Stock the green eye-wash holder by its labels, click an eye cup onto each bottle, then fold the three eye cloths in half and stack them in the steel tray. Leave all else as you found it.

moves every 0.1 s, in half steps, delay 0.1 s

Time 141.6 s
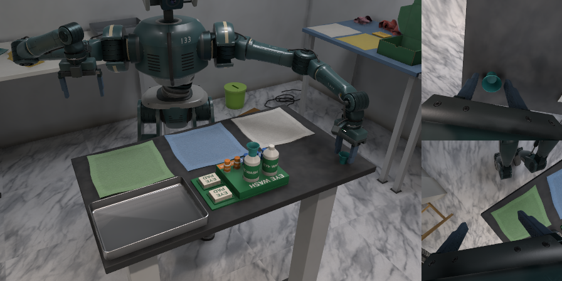C533 R392642546500600500600500506110e332614583 L619690516500600500458500591056e592627586

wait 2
L500500500500500500492
hold
L500500500500500500492
hold
L500500500500500500492
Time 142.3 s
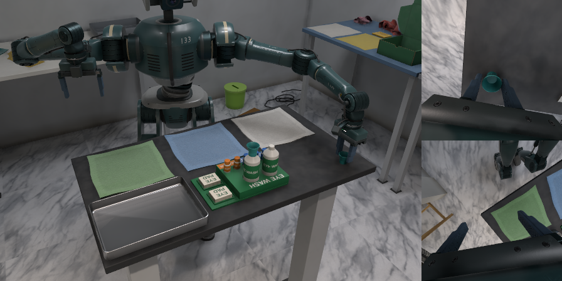C533 R392642546500600500600500506110e332614583 L619690516500600500458500591043e592627586

hold
L500500500500500500492
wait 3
L500500500500500500492
hold
hold
L500484500
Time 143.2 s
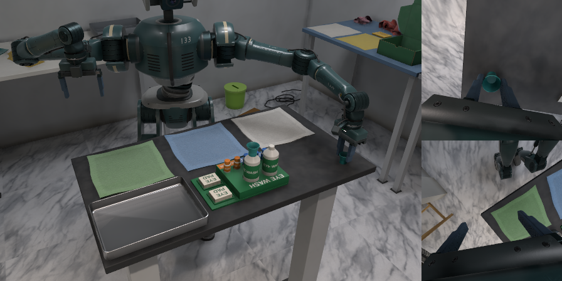C533 R392642546500600500600500506110e332614583 L619690516500600500458500591036e592627586

L500464500
L496442498
L490430497
L473432493e502474502
L457442488
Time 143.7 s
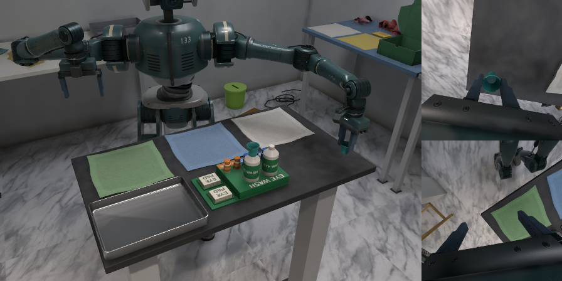C533 R392642546500600500600500506110e332614583 L617677515500600499458501591036e592624586

L442452483
L436460480
L434462480
L432462480
L432462480
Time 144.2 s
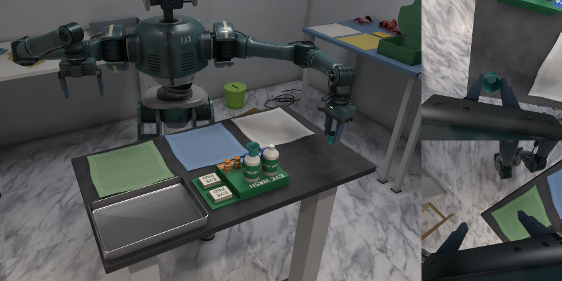C533 R392642546500600500600500506110e332614583 L599663510500600499458501591036e591619584

L434462480
L434462478
L434464480
L432464480
L432466478
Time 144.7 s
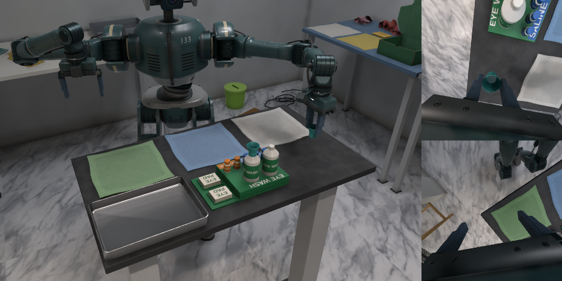C533 R392642546500600500600500506110e332614583 L582654505500600500458500591036e589617579

L432474478
L427482475
L427492473e475488466
L427498473
L427502473500500500500
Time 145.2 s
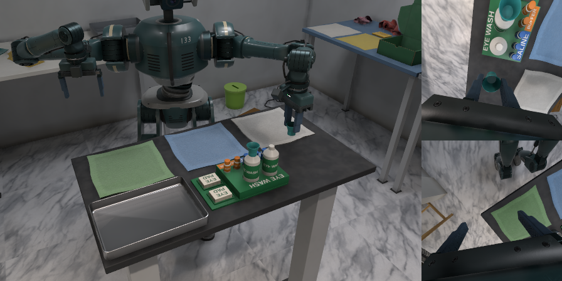C533 R392642546500600500600500506110e332614583 L563649498500600500458500591036e582615569

L429506475
L448516481
L471522489
L487518495
hold
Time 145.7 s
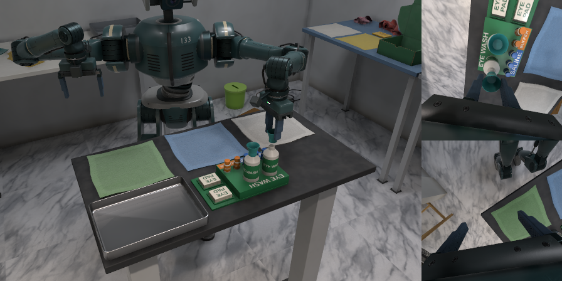C533 R392642546500600500600500506110e332614583 L549652493500600500458500591037e576615561

hold
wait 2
L500500498
L500504498
L500506498
L500508500
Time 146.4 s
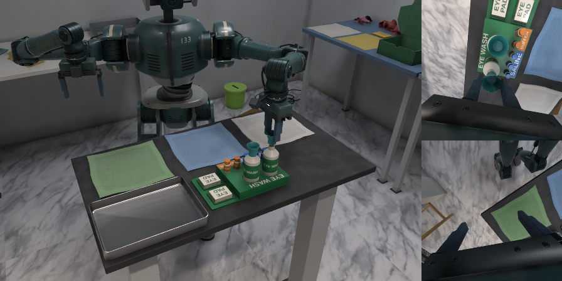C533 R392642546500600500600500506110e332614583 L549653493500600500458500591039e575615561

L500508500
L500508500
L500506500
L500506500
L500506500
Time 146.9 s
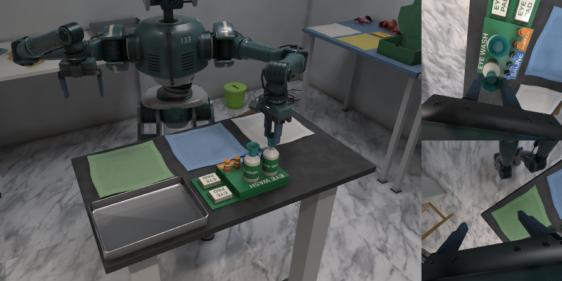C533 R392642546500600500600500506110e332614583 L549655493500600500458500591039e576616561

L500508500
L500508500
L500508500
L500506500
L500506500
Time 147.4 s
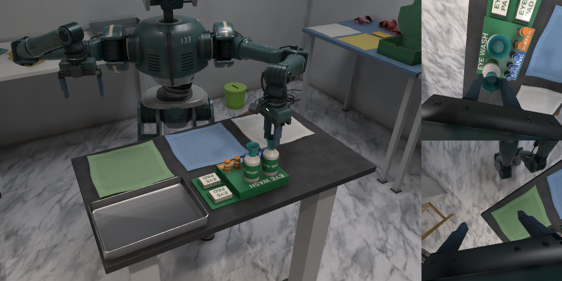C533 R392642546500600500600500506110e332614583 L549657493500600500458500591039e576617561

L500506500
L500508500
L500508500
L500500500
hold
hold
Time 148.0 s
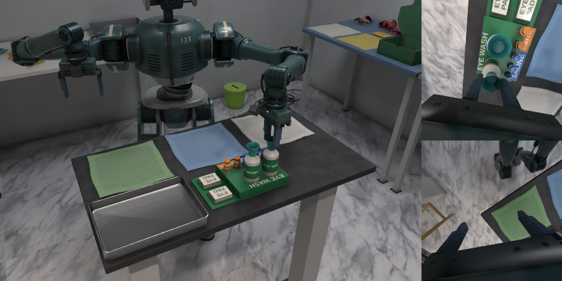C533 R392642546500600500600500506110e332614583 L549658493500600500458500591039e576618561

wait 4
L500504500
L500510500
L500514500
L500516500
L500518500
L502520500
hold
hold
hold
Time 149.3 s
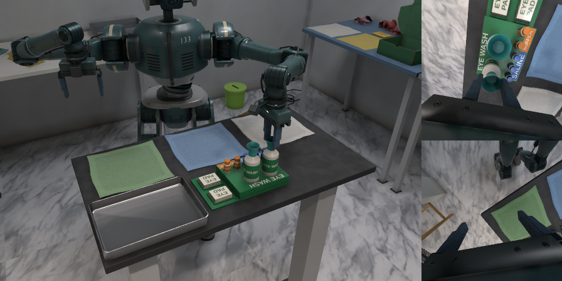C533 R392642547500600500600500506110e332614583 L549659493500600499458501591039e576618561

L500520500
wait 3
L500508500
L500510500
L502508500
L500504500
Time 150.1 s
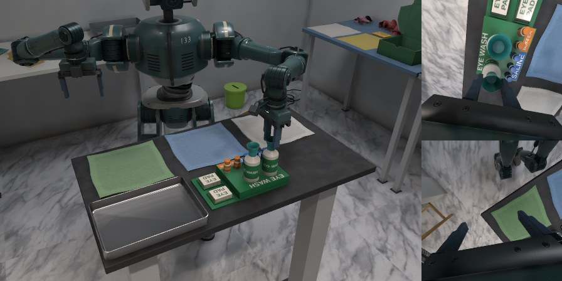C533 R392642546500600500600500506110e332614583 L549659493500600500458500591039e576618561

L500500500
L500498500
L500494500
L500490500
hold
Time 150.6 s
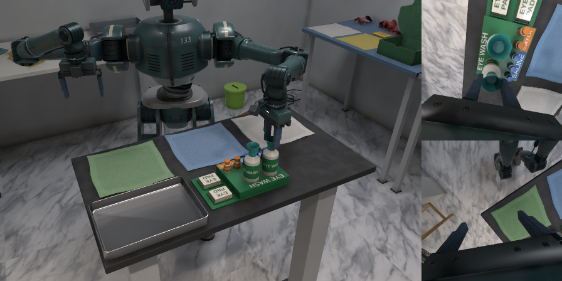C533 R392642546500600500600500506110e332614583 L549658493500600500458500591039e576618561

hold
hold
L500498500
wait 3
L500500500
L500502500
L500504500
L500504500
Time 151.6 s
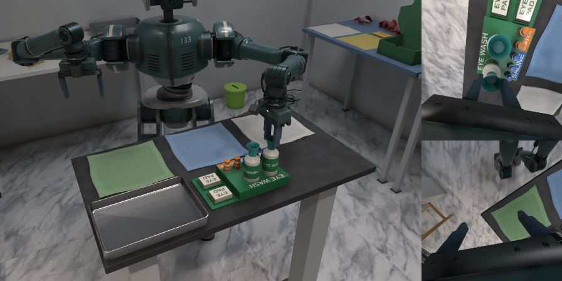C533 R392642546500600500600500506110e332614583 L549658493500600500458500591039e576618561

hold
hold
L500500500
hold
L500500500500500500521
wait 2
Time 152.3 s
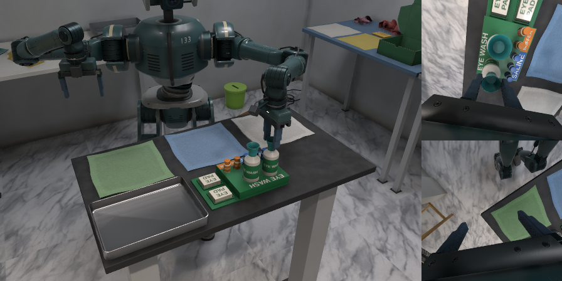C533 R392642546500600500600500506110e332614583 L549659493500600500458500591047e576618561

hold
hold
hold
R506504499500506500460 L500488500
R514508497500514500460 L500474502
R520512496500522500460 L500458502
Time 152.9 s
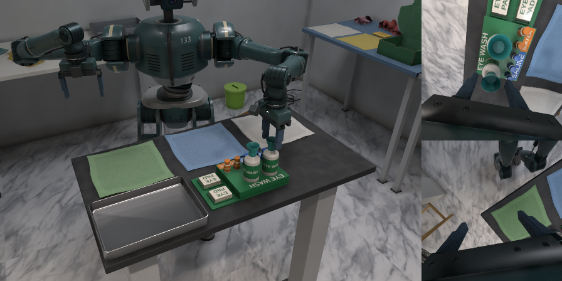C533 R393642546500600500600500505109e333614583 L549658493500600500458500591060e576617561

R526514496500526500460 L498450504
R529516493500528500460 L487454515e500474502
R527516493500530500465 L479468528e509472513
R528516495500530500500 L474484539
R530516495500530500500 L468494543
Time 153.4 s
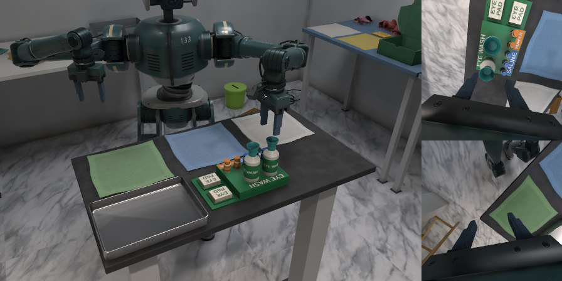C533 R399646545500600500598500481063e335613576 L546647496500600500458500591060e576611562

R529516493500530500500 L466500545
R527516493500528500500 L466502545
R527516493500528500500 L466500545
R527516493500530500500 L466500545500500500486
R530516495500530500500 L466504545
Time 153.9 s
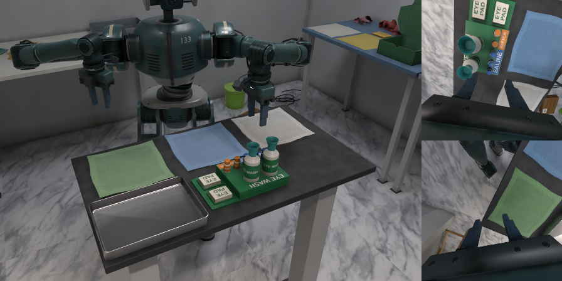C533 R407651543500600500589500454046e339613569 L537646508500600500458500591060e580612566

R530516495500528500500 L464508542502502500500
R527516493500528500500 L461514538502508500500
R527516493500530500500 L461520536500512500500
R527516493498530500500e520494476 L461522534500512500500
R530516495498530500500 L461524530500512502500
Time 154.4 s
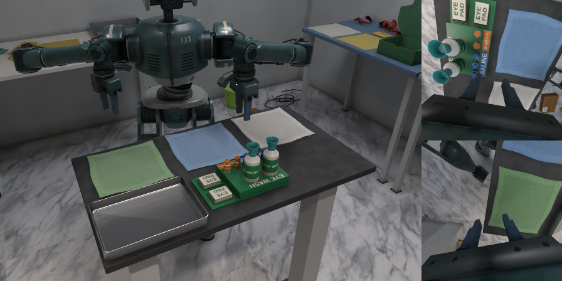C533 R415655542500600500573500432046e344613561 L527649519501600500463500593046e581613568

R528516495500530500500 L461526530502512502500
R529516493500530498500 L459526532500514500500e493504491
R529516493500528498500 L459526532500514500500e491502489
R528516495500528500500 L461526532500512500500e491504489
R527518493500530500500 L461526530500512500500
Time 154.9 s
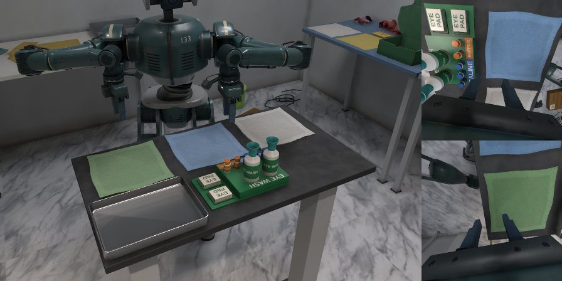C533 R423659540500600500551500414046e349613554 L516655528500600500474500597046e580615565

R527516493500530500500 L461524530500512500500
R528516495500528500500 L461524532502512500500
R530516495500528500500 L461526532500514500500
R529516493500530500500 L459526530500514502500
R527516493500528500500 L461524530500512502500
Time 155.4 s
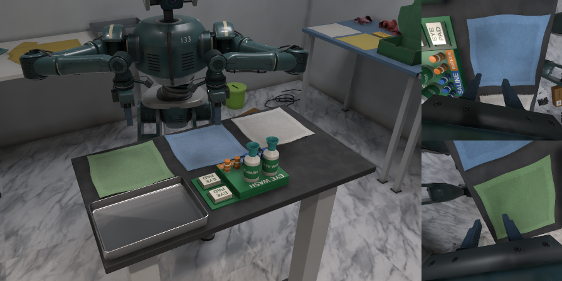C533 R431664539500600500523500403046e358614547 L504663537501600500487500599046e574618560

R522514496500522500500 L470520525500510500500
R516508498498516500500 L478514518500506500500
R508504499498510500500 L487508509
L496502502500502500500
R500500500
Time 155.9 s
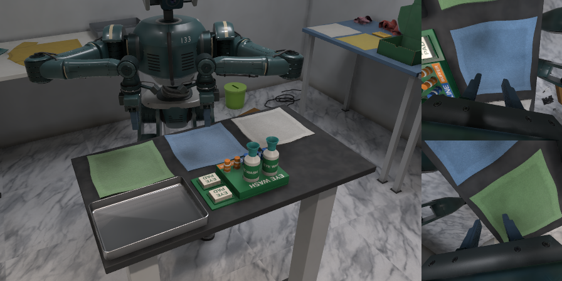C533 R435667538500600500507500400046e361615544 L498667542500600500493500600046e571619557

hold
B500500501
B500500509
B500500524
B501500541
